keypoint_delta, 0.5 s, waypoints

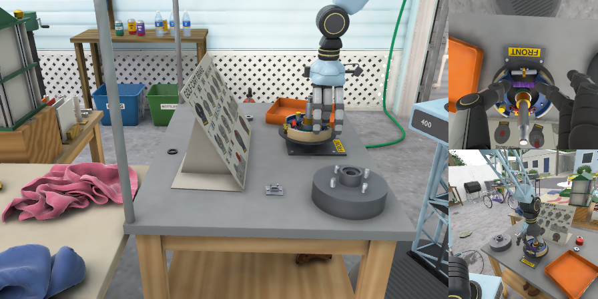R 294 449 1140, 0 100 0, -7 0 -100, 50, tips 0 -38 176, 30 95 176, 0 35 177, -30 94 177. Base. Camera 555, 0 44 90, 100 1 0

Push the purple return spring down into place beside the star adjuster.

R499485498499500506501501497t500500500i500521489m500502501r500519490 B500500500
